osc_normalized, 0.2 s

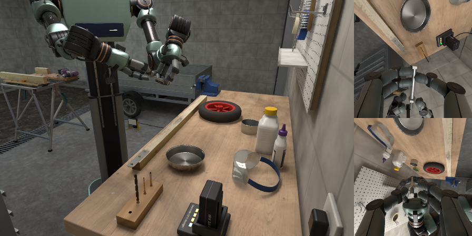R 640 95 1227, -9 87 -48, -93 -25 -28, 19, tips 0 -19 145, 12 18 146, -12 18 146. L 638 152 1186, 40 -43 -81, 91 28 30, 1, tips 0 11 129, 12 -7 130, -12 -7 130. Camera 1409 -112 1390, -86 35 -38, 38 93 0

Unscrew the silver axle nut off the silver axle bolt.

[-0.002, 0.035, -0.018, 0.000, 0.000, 0.000, 0.69, 0.000, 0.000, 0.000, 0.000, 0.000, 0.000, 0.000, 0.000, 0.000, 0.000, 0.000, 0.000, 0.000, 0.000, 0.000, 0.99, 0.000, 0.000, 0.000, 0.000, 0.000, 0.000, 0.000, 0.000, 0.000]
